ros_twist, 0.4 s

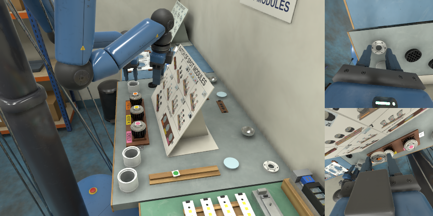R 294 -216 208, 10 20 -97, -92 -36 -16, 46. L 477 118 37, 0 0 -100, 46 -89 0, 41. Base. Camera -343 -717 605, 66 51 -56, 59 -81 -4

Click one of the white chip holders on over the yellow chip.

right_twist: {linear: {x: -0.093, y: 0.128, z: -0.169}, angular: {x: 0.40, y: 0.45, z: -0.12}}
right_gripper: {position: 0.038}
left_twist: {linear: {x: 0.000, y: 0.000, z: 0.000}, angular: {x: 0.00, y: 0.00, z: 0.00}}
left_gripper: {position: 0.041}
cmd_vel: {linear: {x: 0.000, y: 0.000}, angular: {z: 0.000}}
